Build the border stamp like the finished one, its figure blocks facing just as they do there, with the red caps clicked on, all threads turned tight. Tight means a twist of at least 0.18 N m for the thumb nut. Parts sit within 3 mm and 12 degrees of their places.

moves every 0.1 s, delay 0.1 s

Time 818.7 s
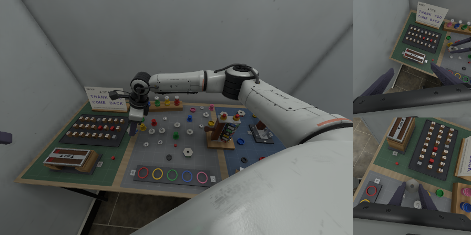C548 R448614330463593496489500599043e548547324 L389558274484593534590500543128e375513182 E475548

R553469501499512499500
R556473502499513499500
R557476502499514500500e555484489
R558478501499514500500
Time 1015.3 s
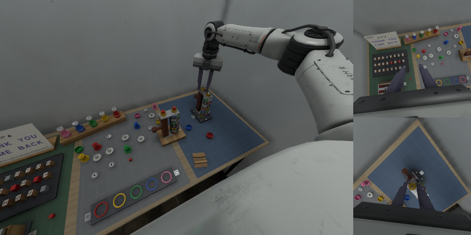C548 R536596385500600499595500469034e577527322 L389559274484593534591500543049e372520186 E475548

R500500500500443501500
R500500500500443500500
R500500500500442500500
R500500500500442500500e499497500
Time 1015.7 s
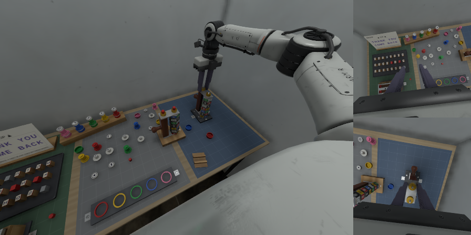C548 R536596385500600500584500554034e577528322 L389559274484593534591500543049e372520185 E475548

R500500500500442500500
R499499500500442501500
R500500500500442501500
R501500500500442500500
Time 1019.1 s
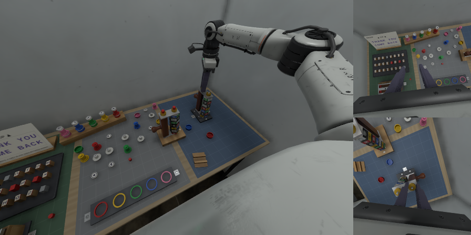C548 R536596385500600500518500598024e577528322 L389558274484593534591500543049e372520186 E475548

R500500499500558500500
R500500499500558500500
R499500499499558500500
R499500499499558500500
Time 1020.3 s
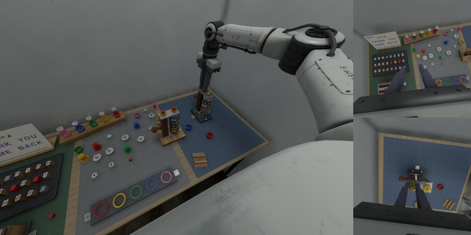C548 R536596385500600500530500405024e577526322 L389559274484593534591500543049e372520185 E475548

R499500499499557500500
R499500499499554500500
R499500500500534500500
hold
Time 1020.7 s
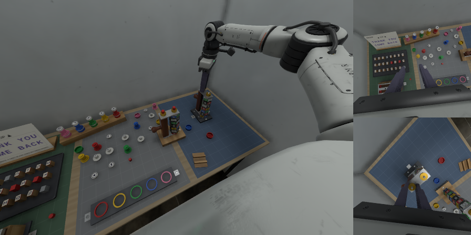C548 R536596385500600500447500415024e577525322 L389559274484593534591500543049e372520186 E475548

hold
hold
R499500500500500500510
hold
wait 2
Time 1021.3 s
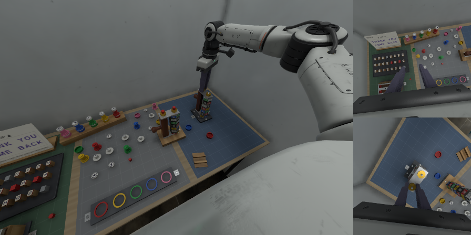C548 R536596385500600500439500421024e577525322 L389559274484593534591500543049e372520186 E475548

hold
hold
R501500500500487500500
R500500500500463500500
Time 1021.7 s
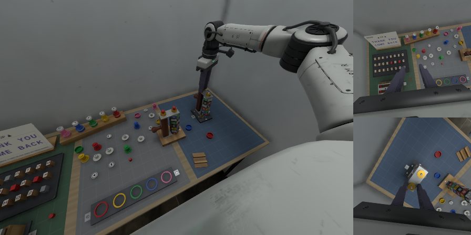C548 R536596385500600500441500419034e577525322 L389559274484593534591500543049e373520186 E475548

R500500500500447500500
R500500500500443500500
R500500500500443500500
R501501500500442500500
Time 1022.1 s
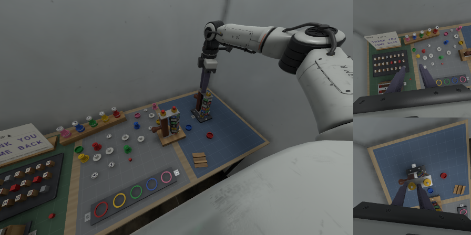C548 R536596385500600500515500401034e577526322 L389559274484593534591500543049e372520186 E475548

R501500500500442500500
R500500500500442500500e500500500
R500500500500442500500
R500499501500442500500
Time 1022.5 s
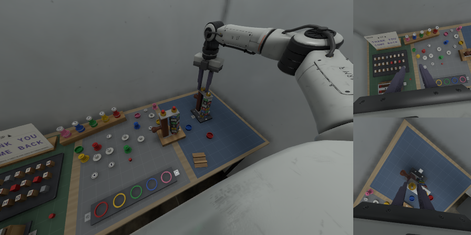C548 R536597385500600500586500449034e577527322 L389559274484593534591500542049e372520186 E475548

R500500500500443500500
R499500500500443500500
R500500500500442500500
R500500500500442501500
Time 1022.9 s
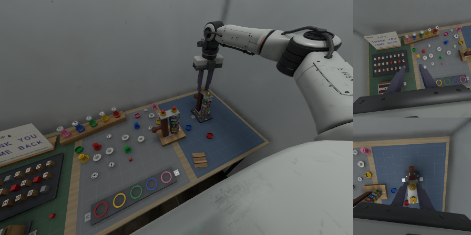C548 R536596385500600500594500534034e577528322 L389559274484593534591500543049e372520186 E475548

R500500500499442501500e499500500
R500500500500442500500
R500499500500442500500
R500500500500442500500
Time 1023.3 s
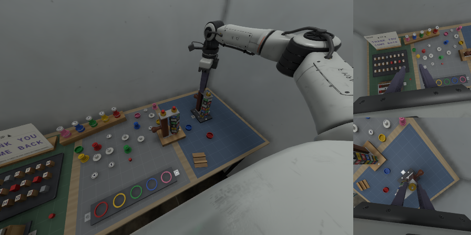C548 R536596385500600500532500595034e577528322 L389559274484593534591500543049e373520185 E475548

R500500500500442500500
R500500500500442500500
R501500500500443500500
R501500500500443500500e500497500
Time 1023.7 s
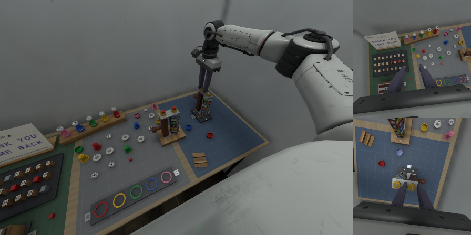C548 R536596385500600500447500585034e577529322 L389559274484593534591500543049e373520186 E475548

R500500500499442500500
R499500500499442500500
R499500500500442500500
R500500500500442501500
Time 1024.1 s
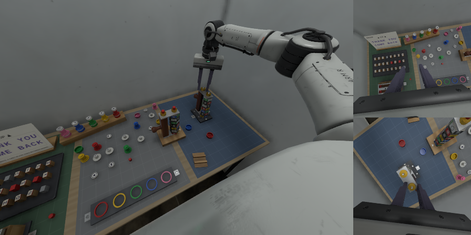C548 R536596385500600500401500513034e577529322 L389559274484593534591500543049e373520186 E475548

R501500500500455500500
R500500500500479500500
hold
R500500500
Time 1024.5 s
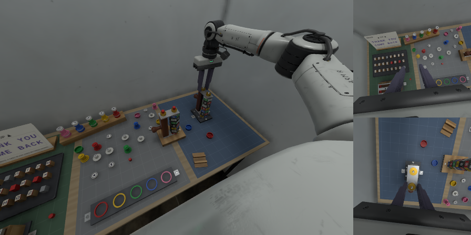C548 R536596385500600500408499462034e577530322 L389559274484593534591500543049e373520186 E475548

hold
hold
R500500500500500500466
hold
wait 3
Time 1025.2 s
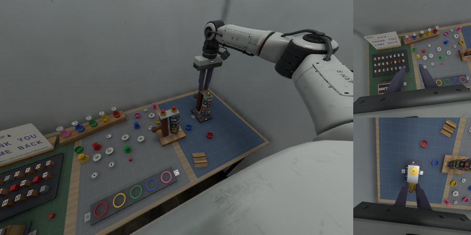C548 R536596385500600500407500462025e577530322 L389559274484593534591500543049e372520186 E475548

hold
R499500500500504500500
R499500500500524500500
R499500500500546500500
R499500500500555500500
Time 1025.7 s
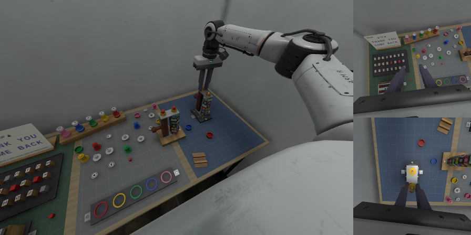C548 R536596385500600500403500477024e577530322 L389559274484593534591500543049e372520186 E475548

R499500500500556499500
R499500500500557499500e498495500
R499500500500557500500
R499500500500557500500
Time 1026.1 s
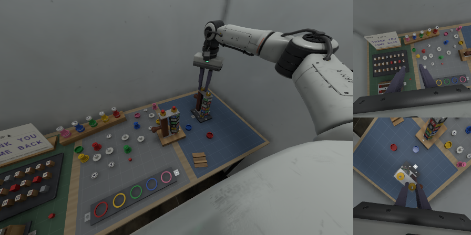C548 R536596385500600500419500559024e577529322 L389559274484593534591500543049e372520186 E475548

R499500500500557500500
R499500500500557500500
R499500500500557499500
R499500499500557499500
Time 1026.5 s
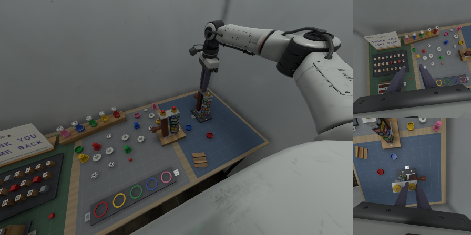C548 R536596385499600500493500600024e577528322 L389559274484593534591500543049e372520186 E475548

R499500499500557500500
R499500499500557500500
R500500499500557500500e500497500
R500500499500558500500
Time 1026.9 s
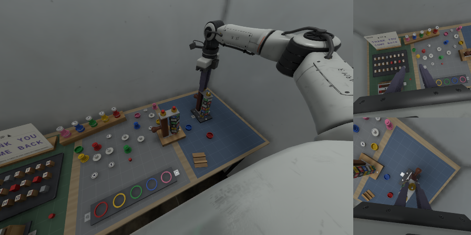C548 R536596385500600500571500571025e577528322 L389559274484593534591500543049e372520185 E475548

R499500499500559500500
R499500499500558500500
R499500500500554500500
R499499500500533500500
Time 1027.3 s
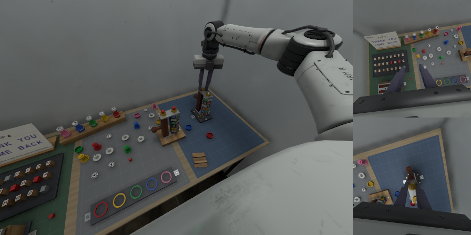C548 R536596385500600500600500491025e577528322 L389559274484593534591500543049e372520186 E475548

R499499500500513500500
hold
hold
R499500500500517500500
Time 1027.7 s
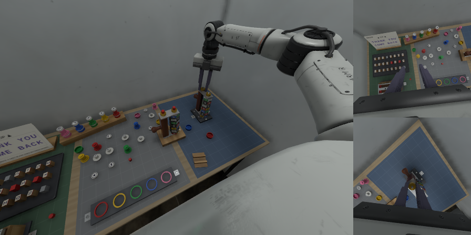C548 R536596385500600500592500462025e577527322 L389559274484593534591500543049e372520185 E475548

R499500500500534500500e500497499
R500500500500539500500
R500500501500536500500
R500500501500524500500
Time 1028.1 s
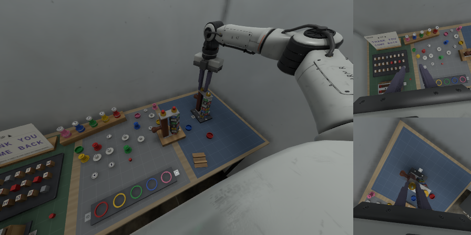C548 R536596385500600500571500430025e577527322 L389559274484593534591500542049e372520186 E475548

hold
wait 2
R500500500500501500511
hold
hold
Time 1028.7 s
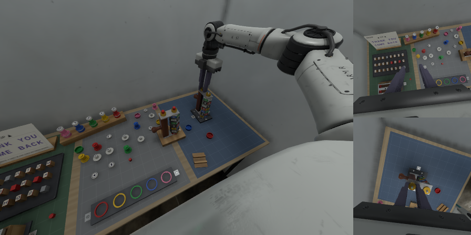C548 R536596385500600500555500416025e577527322 L389559274484593534591500543049e372520186 E475548

hold
hold
hold
R493498495500499500500
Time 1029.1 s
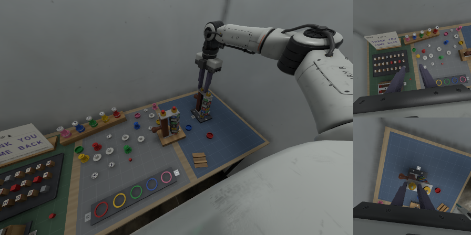C548 R536596385500600500554500416036e577527322 L389559274484593534591500543049e372520185 E475548

R479494487500497500500
R463493482500492500500
R449496481500484500500
R441499480500476500500e468494505
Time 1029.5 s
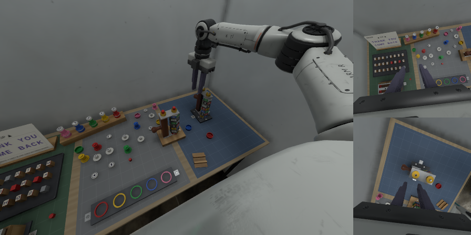C548 R524594379500600500562500422036e575526323 L389559274484593534591500543049e372520186 E475548

R440502478500470500500
R441502476500466500500
R442503473500464501500
R444505470500464501500
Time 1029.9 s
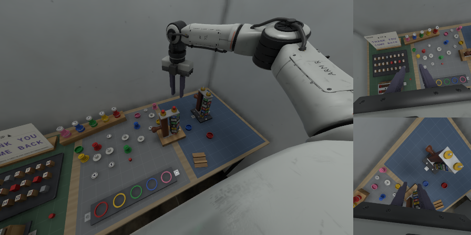C548 R497594369500600500591500459036e560524324 L389559274484593534591500543049e372520186 E475548

R446507467500464500500
R449509463500465500500
R453510458500467501500
R457512455499471501500
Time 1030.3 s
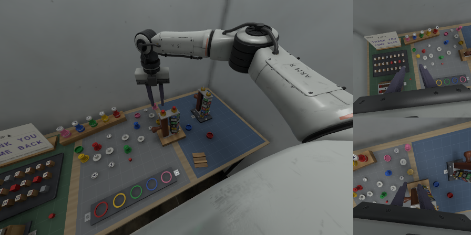C548 R474598353501600500599499513036e544526324 L389559274484593534590500543049e373520186 E475548

R460514453499476500500
R464517450500484500500
R468520448500493501500
R473524449
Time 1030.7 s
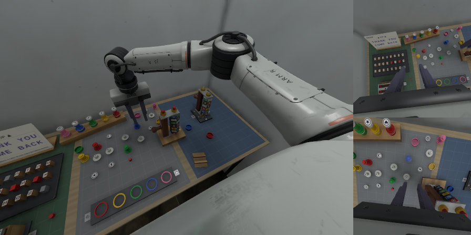C548 R457605331501600500590499543036e532529321 L389559274484593534591500543049e373520186 E475548

R476530450
R479536454500500500500
R483543460
R489543470
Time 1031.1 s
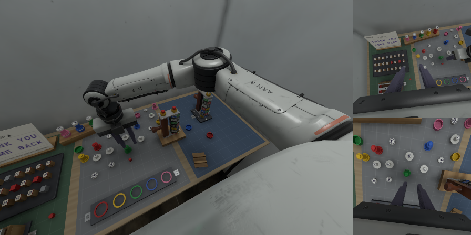C548 R447619310501600500590499544036e521535317 L389559274484593534590500543049e373520186 E475548

R494537484
R498525494
R500511499
hold
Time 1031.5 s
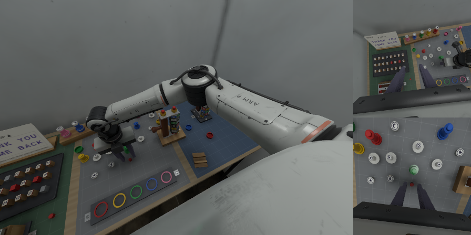C548 R444633303501600500590499543036e515544313 L389559274484593534591500543049e373520186 E475548

hold
hold
hold
R499506499
R499513498
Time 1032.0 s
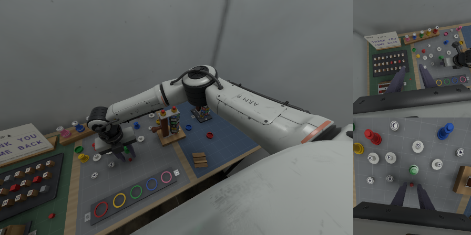C548 R444634303500600500590500543036e515544313 L389559274484593534591500543049e372520186 E475548

R500514498500499501500
R500510499
R501505500500500500500
hold
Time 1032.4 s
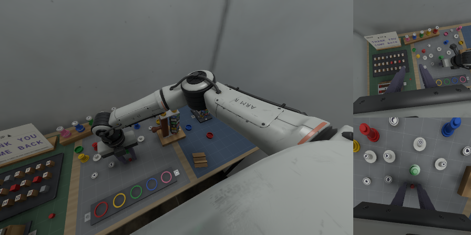C548 R444639303500600500590500544036e515547312 L389559274484593534591500543049e372520186 E475548

hold
R500500500500500500464
hold
hold
hold
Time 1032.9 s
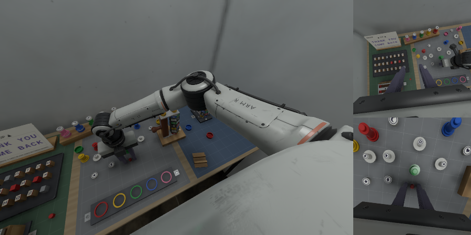C548 R444639303500600500590500544021e515547312 L389559274484593534591500543049e372520186 E475548

hold
hold
R501498500e498495500
R505489501
R512478503
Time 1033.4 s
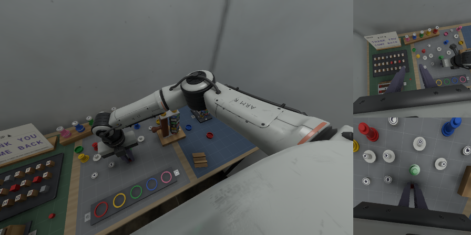C548 R445639303500600500590500544013e515546312 L389559274484593534591500542049e373520185 E475548

R529471506
R544469509
R553470512
R556472515
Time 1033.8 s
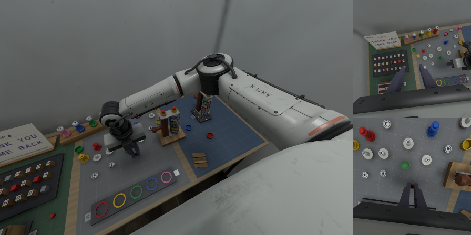C548 R456627305499600501590501544013e527537320 L389559274484593534591500542049e373521185 E475548

R555474518
R555474520
R555475522
R554476525
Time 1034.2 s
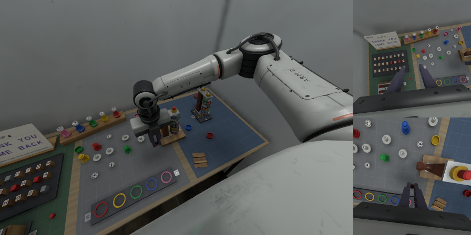C548 R481615313499600500590501544013e553529325 L389559274484593534591500542049e373521185 E475548

R552476529500501498500e554487491
R550477532e549489488
R548477536e546494486
R546477539e540496485
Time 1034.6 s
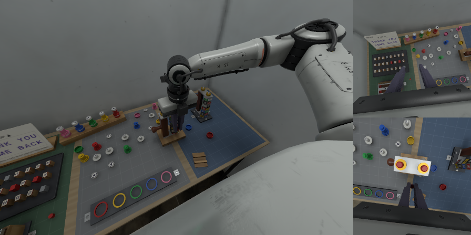C548 R503604325499600500590500543013e578524322 L389559274484593534591500542049e373520186 E475548

R543479542
R540479544
R538480546
R537481548
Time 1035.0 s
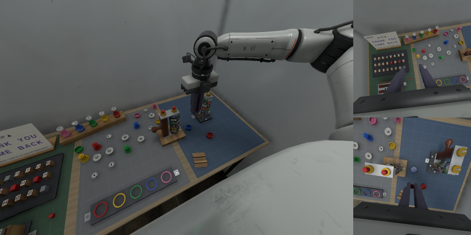C548 R522594344500600500590500543013e592523316 L389559274484593534591500542049e372520186 E475548

R534482549
R530484548
R523490539e491495504
R516496527
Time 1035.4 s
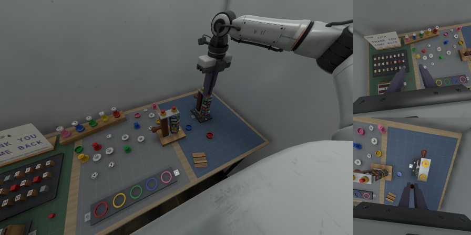C548 R538586365500600499590501543013e593523315 L389559274484593534591500543049e372520186 E475548

R507498514
R501500505500501500500
R499500501
R500500500500500500500
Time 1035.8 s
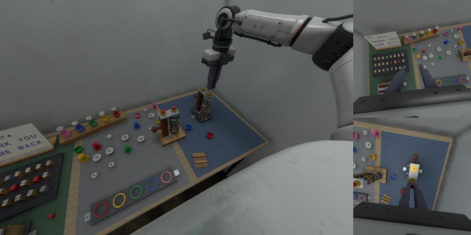C548 R542585372500600500590500543013e591522316 L389559274484593534591500543049e372520186 E475548

R500501500
R498504502
R497508504
R498509503
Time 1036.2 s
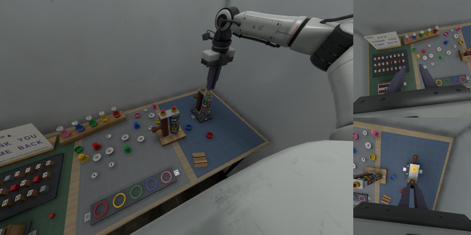C548 R541586373500600500590500543013e591522316 L389559274484593534591500543049e372520186 E475548

R500509501
R500508500
R500508500
R500508500
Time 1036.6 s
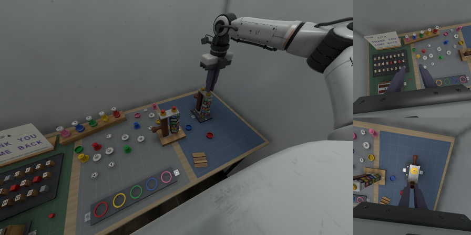C548 R541590373500600500590500543013e590523317 L389559274484593534591500543049e372520186 E475548

R500507500
R500511500
R500516500500500500500
R501520499
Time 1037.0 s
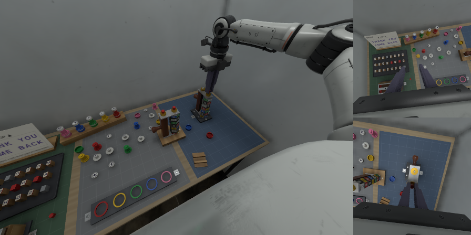C548 R541591374500600501590500543013e590524317 L389559274484593534591500543049e373520186 E475548

R501520498
R501515498
hold
hold
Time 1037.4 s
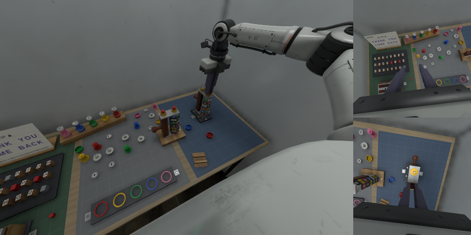C548 R541593375499600502590500543013e591525317 L389559274484593534591500543049e373520186 E475548

R500510498
R500505499
R500501499
R500497499
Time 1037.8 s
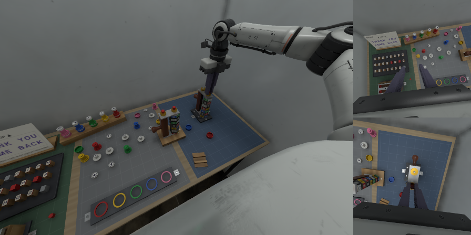C548 R541593374500600501590500543013e591525317 L389559274484593534591500543049e372520186 E475548

hold
R500497499
hold
hold
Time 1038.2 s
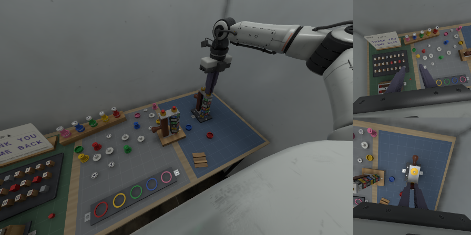C548 R541592374500600501590500543013e591525317 L389558274484593534591500543049e373520186 E475548

hold
R500496499
R500492499
R500490499
R500491500
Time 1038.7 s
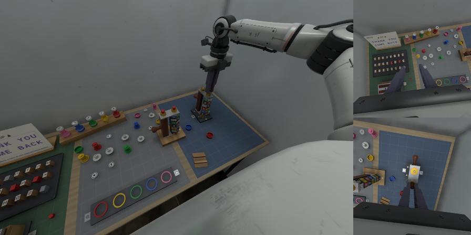C548 R541590373500600500590500543013e591524317 L389559274484593534591500543049e372520186 E475548

hold
hold
R500504500
R500507500
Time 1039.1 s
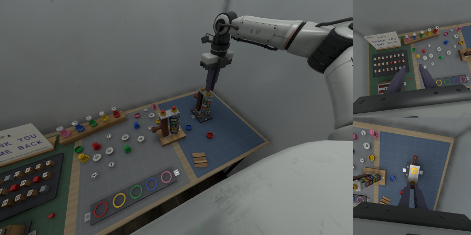C548 R541589373500600500590500543013e590523317 L389559274484593534591500543049e373520186 E475548

R500508500
R500507500
R501505500
R500503500
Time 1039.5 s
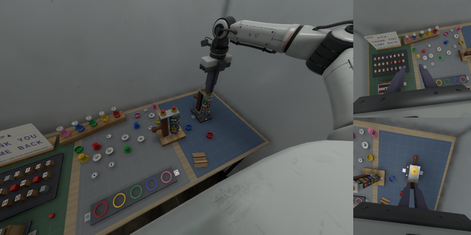C548 R541592373500600500590500543013e591524317 L389559274484593534591500543049e373520186 E475548

R500503500
hold
R501503499
hold
R501503499499500500513
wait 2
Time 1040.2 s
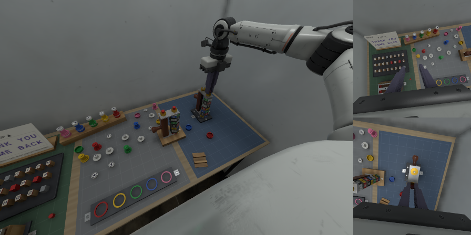C548 R541592374500600501590500543013e591525317 L389559274484593534591500543049e373520186 E475548

R500500499
R500498500
R500491500
R500486500
